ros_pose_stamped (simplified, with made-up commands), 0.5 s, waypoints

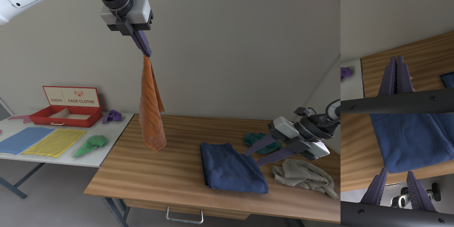R 465 -287 1017, 17 38 -91, -44 -80 -41, 43. L 658 144 1353, 73 -13 -67, -17 -99 0, 2. Base. Head 5 32. Camera 159 8 1386, 84 8 -53, 9 -100 0
right_pose: {position: {x: 0.4653, y: -0.2869, z: 1.0170}, orientation: {x: -0.947, y: 0.242, z: -0.038, w: 0.209}}
right_gripper: {position: 0.0429}
left_pose: {position: {x: 0.6583, y: 0.1437, z: 1.3530}, orientation: {x: 0.910, y: -0.079, z: 0.405, w: 0.034}}
left_gripper: {position: 0.0023}
base: {forward: 0.0000, left: 0.0000, turn_left: 0.000}
head: {pan: 0.089, tilt: 0.558}

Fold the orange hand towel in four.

right_pose: {position: {x: 0.4773, y: -0.1523, z: 1.0825}, orientation: {x: -0.785, y: 0.462, z: 0.101, w: 0.401}}
left_pose: {position: {x: 0.6583, y: 0.1436, z: 1.3533}, orientation: {x: 0.910, y: -0.078, z: 0.406, w: 0.034}}
left_gripper: {position: 0.0000}
base: {forward: 0.0000, left: -0.0001, turn_left: 0.000}
